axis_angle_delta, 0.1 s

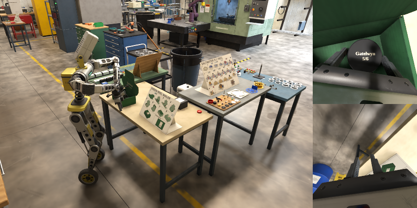R 399 -223 177, 17 0 -99, 0 100 0, 32. L 400 222 31, 46 6 -88, 14 -99 0, 103. Base. Camera 688 -1860 1120, 1 88 -48, 100 -1 0

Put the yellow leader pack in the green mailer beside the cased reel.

right position: 0.0 0.0 0.0
left position: 0.0 0.0 5.1; rotation: 1.00 0.01 0.00 0.5
base: 0.0 0.0 0.0
